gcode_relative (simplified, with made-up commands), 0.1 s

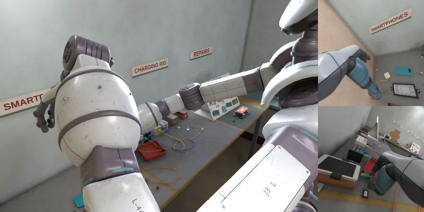R 720 -79 39, 2 -20 -98, -45 -88 17, 0, tips 24 48 134, 28 65 136, 9 55 79. L 621 414 488, 0 0 -100, -99 -17 0, 119, tips 22 14 152, 30 -130 154, 6 -130 154. Base. Camera 137 771 825, 41 -80 -44, -89 -46 0

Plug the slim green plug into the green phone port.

T1 G91 G1 X1.9 Y-1.0 Z0.0 A-0.3 B-0.4 C-0.2 S0.0
